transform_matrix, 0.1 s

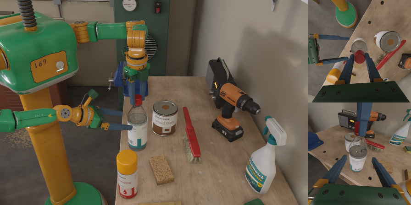R 386 110 1045, 28 84 -46, 95 -32 1, 80. L 400 168 1117, 1 0 -100, 11 99 0, 33. Camera 944 -365 1665, -53 61 -59, 74 67 3
right matrix: 0.140 0.948 0.285 0.386 0.442 -0.317 0.839 0.110 0.886 0.009 -0.464 1.045; gripper: 0.080
left matrix: -0.994 0.107 0.008 0.400 0.107 0.994 0.001 0.168 -0.008 0.002 -1.000 1.117; gripper: 0.033

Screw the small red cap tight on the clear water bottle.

right matrix: 0.137 0.951 0.277 0.375 0.444 -0.309 0.841 0.077 0.885 0.008 -0.465 1.074
left matrix: -1.000 0.031 0.005 0.382 0.031 0.999 0.010 0.186 -0.004 0.010 -1.000 1.138; gripper: 0.025
